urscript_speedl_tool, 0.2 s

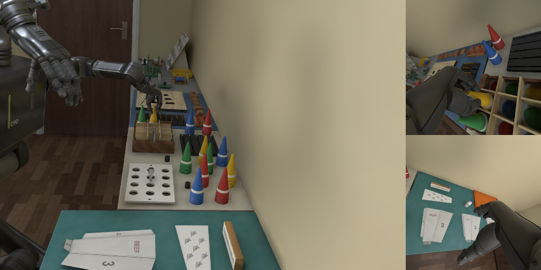R -291 245 761, 0 100 0, 95 0 -32, 96, tips 15 -12 123, 21 106 124, 4 106 125, -13 107 122, -28 104 102. L -167 563 1624, 4 100 6, -64 8 -76, 13, tips 15 -31 124, 24 -58 126, 6 -60 126, -10 -43 56, -22 -42 51. Base. Camera 680, 4 38 93, 99 -10 0

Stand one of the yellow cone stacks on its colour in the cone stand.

speedl(in_tool([0.000, 0.000, 0.000, 0.00, 0.00, 0.00]), a=5) # right
rq_move(0) # right
set_thumb([0.000, 0.000, 0.000]) # right
set_index([0.000, 0.000, 0.000]) # right
set_middle([0.000, 0.000, 0.000]) # right
set_ring([0.000, 0.000, 0.000]) # right
set_little([0.000, 0.000, 0.000]) # right
speedl(in_tool([0.000, -0.003, 0.000, 0.00, 0.00, 0.00]), a=5) # left
rq_move(214) # left
set_thumb([0.000, 0.011, 0.003]) # left
set_index([0.000, -0.010, 0.003]) # left
set_middle([0.000, -0.010, 0.002]) # left
set_ring([0.000, 0.000, 0.000]) # left
set_little([0.000, 0.000, 0.000]) # left
set_base([0.000, 0.000, 0.00])
